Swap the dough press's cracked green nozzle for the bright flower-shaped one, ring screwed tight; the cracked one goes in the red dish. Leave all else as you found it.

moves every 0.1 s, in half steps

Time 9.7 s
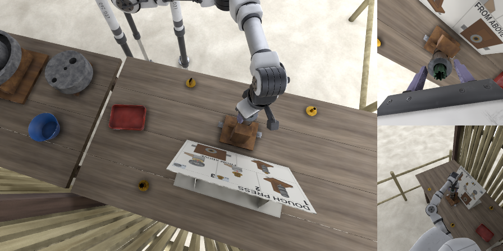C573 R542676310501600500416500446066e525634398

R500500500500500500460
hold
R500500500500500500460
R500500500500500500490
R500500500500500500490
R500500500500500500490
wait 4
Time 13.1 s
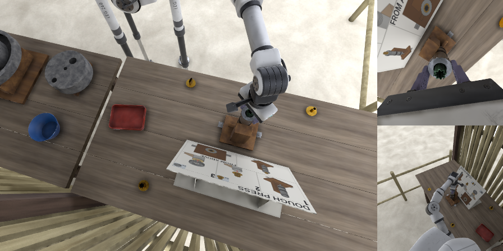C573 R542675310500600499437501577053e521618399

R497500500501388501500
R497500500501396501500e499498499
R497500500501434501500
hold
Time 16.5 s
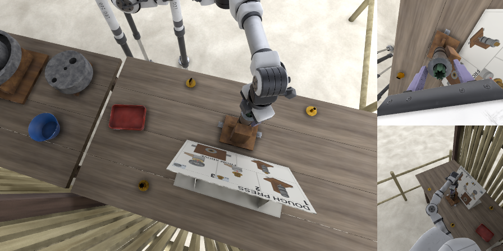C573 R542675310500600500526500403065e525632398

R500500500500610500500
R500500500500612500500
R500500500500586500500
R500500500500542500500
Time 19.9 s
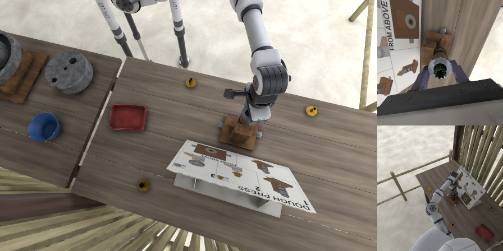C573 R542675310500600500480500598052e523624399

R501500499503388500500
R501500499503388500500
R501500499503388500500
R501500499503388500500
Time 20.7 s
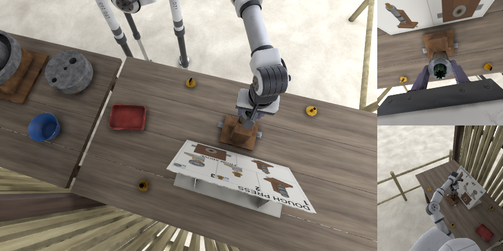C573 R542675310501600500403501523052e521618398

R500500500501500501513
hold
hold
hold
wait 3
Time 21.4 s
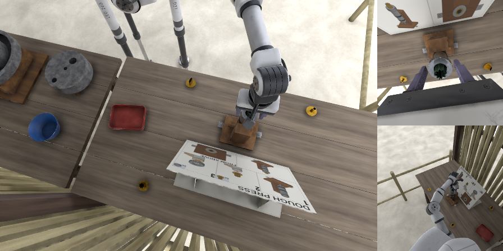C573 R542675310500600500403500523065e521617398

R500502500
R500502500500508500500
R500500500500546500500
R500500500500588500500
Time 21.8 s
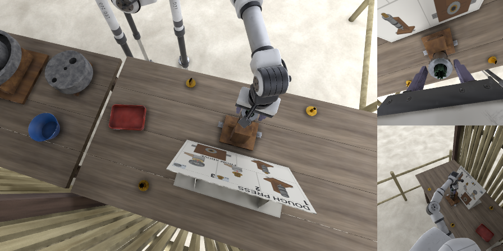C573 R542675310500600500411500545065e521618398

R500500500499608501500
R500500500499612501500
R500500500500612500500
R500500500499612499500
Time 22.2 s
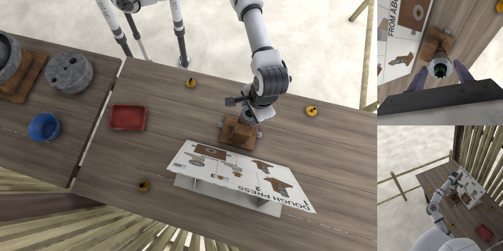C573 R542675310500600500473500596065e522622398

R499500499499612501500
R500500500500612500500
R500500500500612500500
R500500500500610500500
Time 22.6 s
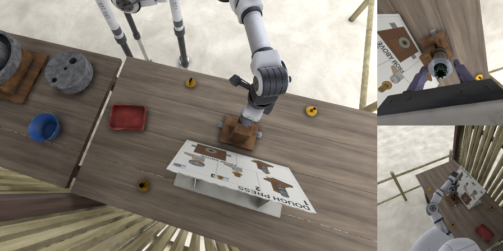C573 R542675310500600500554500584065e523625398

R500500500499610501500
R500500500499612501500
R501500501500612500500
R500500500500612500500
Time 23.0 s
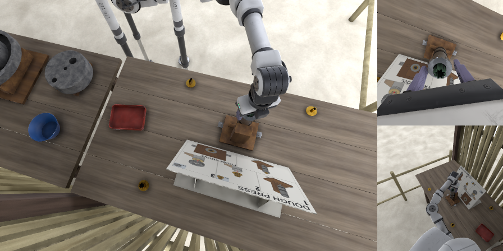C573 R542675310500600500599500517065e524628398

R499500499499612501500
R500500500499612501500
R500500500500610500500
R500500500500610500500
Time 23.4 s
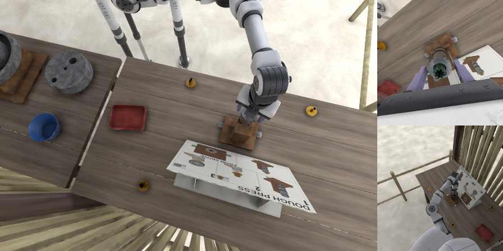C573 R542675310500600500579500438065e524630398

R500500500500612500500
R500500500499612501500
R500500500499612501500
R500500500500604500500
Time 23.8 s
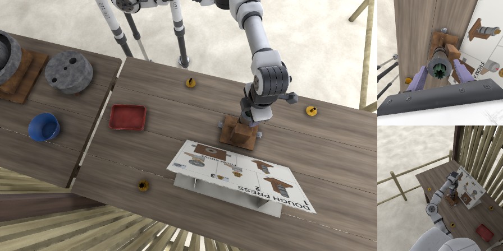C573 R542675310500600500507500400065e525632398

R500500500500564500500
R500500500500524500500
hold
R500500500500500500460
R500500500500498500460
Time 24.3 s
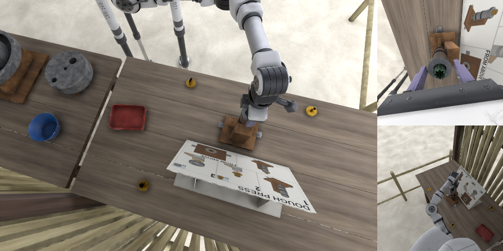C573 R542675310500600500487500401065e525633397

R500500500500498500460
hold
hold
R500500500500500500460
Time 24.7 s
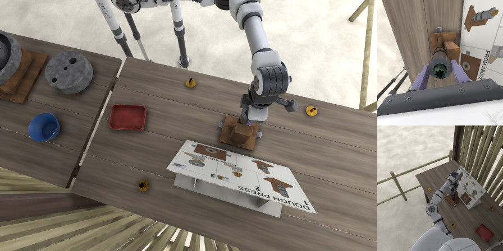C573 R542675310500600500488500401053e525633397

R500500497500492500490
R500500497500454500490
R500500497500412500490
R500500497500392500500
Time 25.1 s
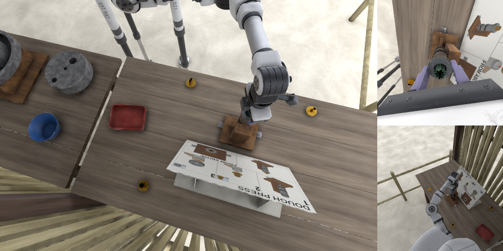C573 R542675310500600500521500402053e525632398

R500500497501388499500
R500500497501388499500
R500500497500386500500
R500500497500386500500
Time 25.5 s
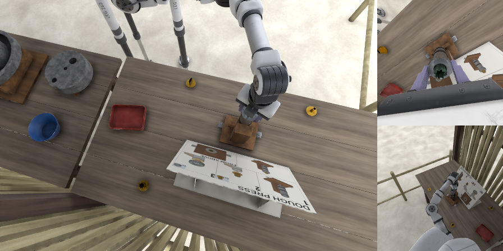C573 R542675310500600500587500450053e524630398

R500500497500388500500e499494499
R500500497500388500500
R500500497500386500500
R500500497501386499500
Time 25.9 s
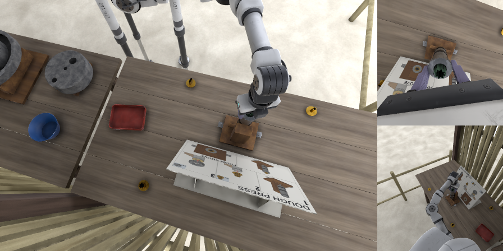C573 R542674310500600500595500531053e524628398

R500500497501386499500
R500500497501388499500
R501500499501388499500
R501500499501386499500
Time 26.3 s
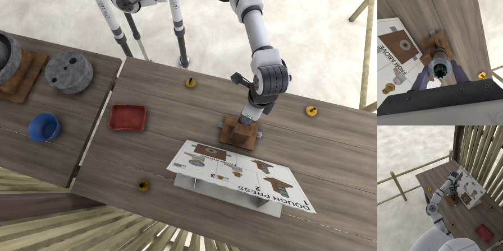C573 R542674310500600500541500591053e523625399

R501500499501386499500
R501500499503386500500
R501500499503388500500e496490496
R501500499503388500500
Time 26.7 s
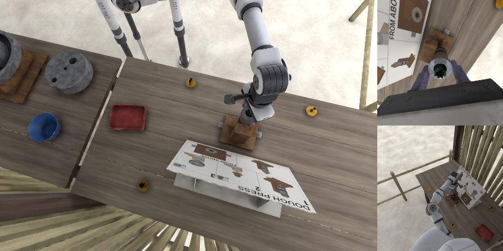C573 R542674310500600499460501591053e522622399

R501500499503388500500
R501500499503388500500
R501500499503394500500
R501500499501432501500
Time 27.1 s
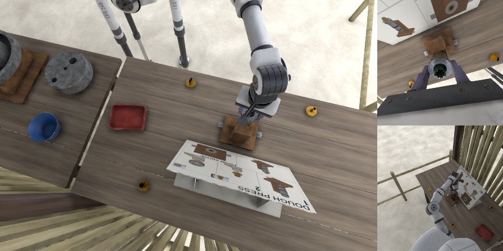C573 R542674310501600500406501533053e521618398

hold
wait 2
R500500500500500503512
hold
hold
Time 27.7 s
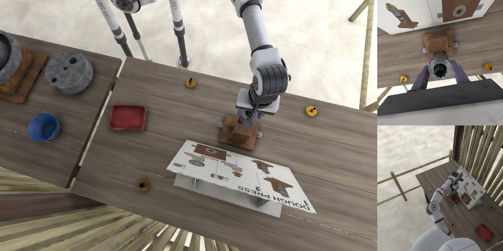C573 R542674310501600500403501523053e521617398

hold
hold
R500502500500500500500
R500500500500524500500
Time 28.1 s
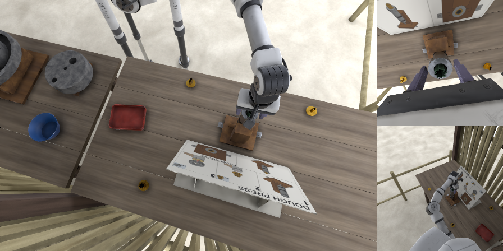C573 R542674310500600500403500523065e521618398

R500500500500568500500
R500500500500598500500
R500500500500608500500
R500500500500610500500
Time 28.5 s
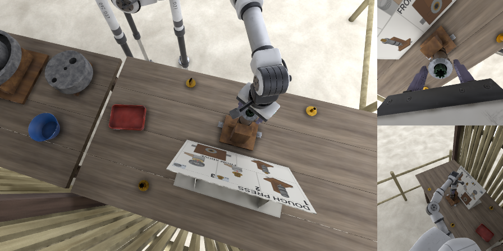C573 R542674310500600500435500576065e522620398

R500500500500610500500
R500500500499610501500
R500500500499610501500
R500500500500610500500
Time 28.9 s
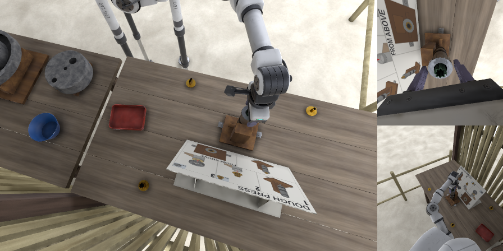C573 R542674310500600500512500599065e523624398

R500500500500610500500
R500502500500610500500
R500500500499610501500
R500500500499610501500
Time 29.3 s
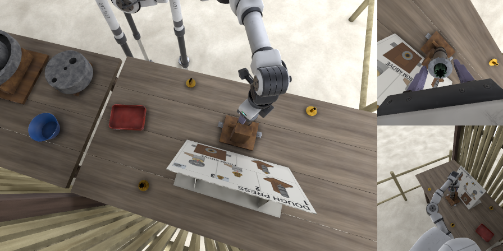C573 R542674310500600500581500558065e524627398

R500500500500608500500
R500500500500608500500
R500500500500610500500
R500500500499610501500
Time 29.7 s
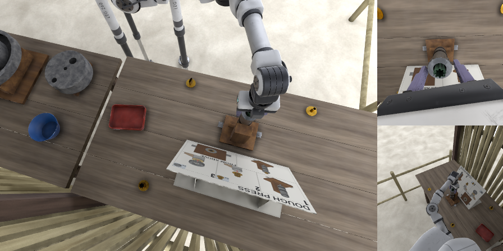C573 R542674310500600500598500481065e524629398

R500500500499610501500
R500500500500610500500
R500500500500610500500
R500500500499610501500
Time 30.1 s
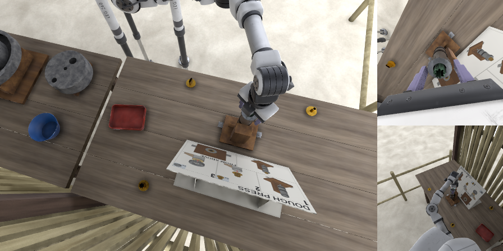C573 R542674310500600500552500415065e525631397

R500500500499610501500
R500500500500584500500
R500500500500540500500
R500500500500510500500
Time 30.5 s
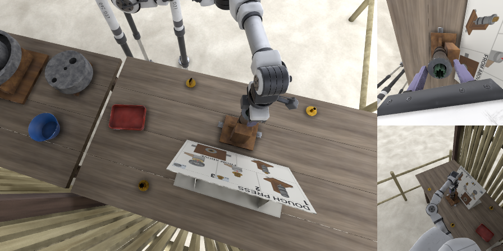C573 R542674310500600500496500400065e525633397

hold
R500500500500500500460
R500500500500500500460
R500500500500500500460
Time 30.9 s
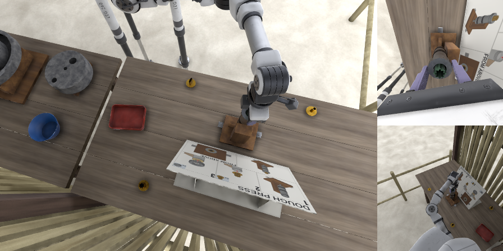C573 R542674310500600500496500400053e525633397

R500500500500500500460
R500500497500500500490
R500500497500500500490
R500500497500476500490
R500500497500436500500
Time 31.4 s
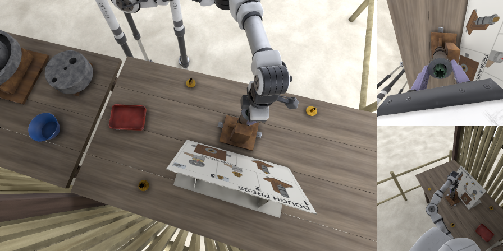C573 R542674310500600500502500400053e525632397

R500500497501406499500
R500500497501396499500
R500500497501396499500
R500500497500396500500
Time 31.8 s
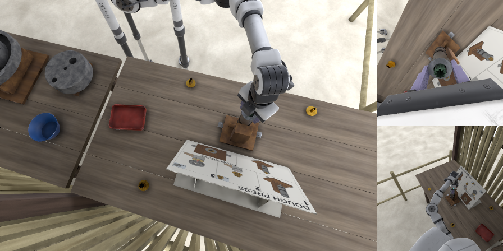C573 R542674310500600500568500427053e524631398

R500500497500394500500
R500500497500394500500e499496499
R500500497500396500500
R500500497500396500500
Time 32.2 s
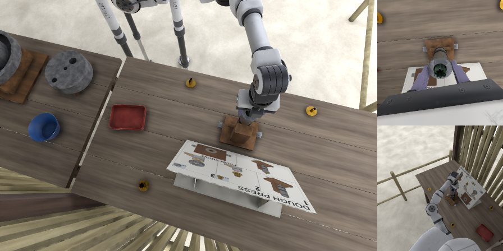C573 R542674310500600500600500495053e524629398

R500500497500394500500
R500500497500394500500
R500500497500396500500
R500500497500396500500
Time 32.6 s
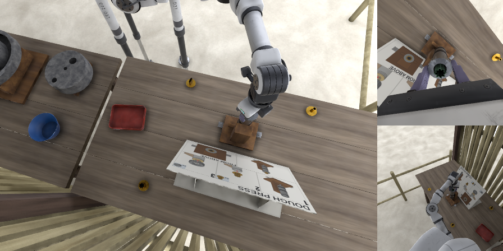C573 R542674310500600500575500566053e524627399

R501500499501394501500
R501500499501394501500
R501500499501396499500
R501500499501396499500
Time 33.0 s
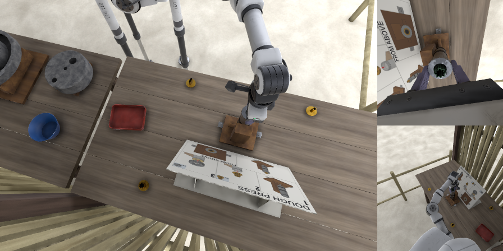C573 R542674310500600500507500600053e523624399

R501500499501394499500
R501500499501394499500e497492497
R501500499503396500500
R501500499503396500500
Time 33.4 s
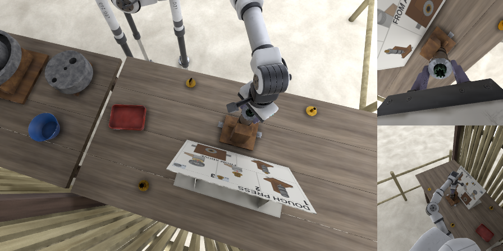C573 R542674310500600499435500576053e522621398

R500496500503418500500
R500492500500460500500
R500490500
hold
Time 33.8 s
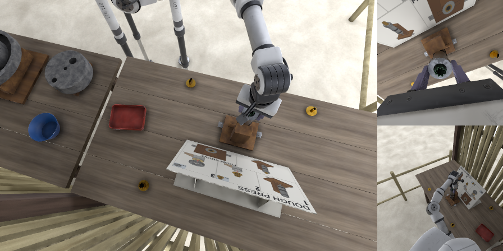C573 R542672310500600500412500547053e521619398

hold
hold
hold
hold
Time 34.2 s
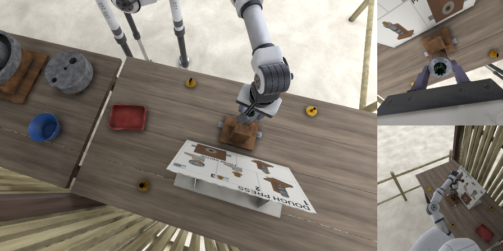C573 R542672310500600500412500547053e521619398

R501502499500492500500
R501504499500482500500
R501504499500480500500
R500506500500478500500
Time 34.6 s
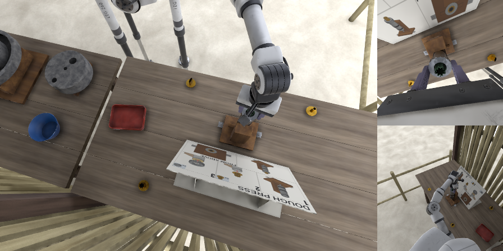C573 R542672310500600500408500539052e521618398

R500508500500476500500
R501508501500474500500
R501510501501472499500
R501510501503472500500
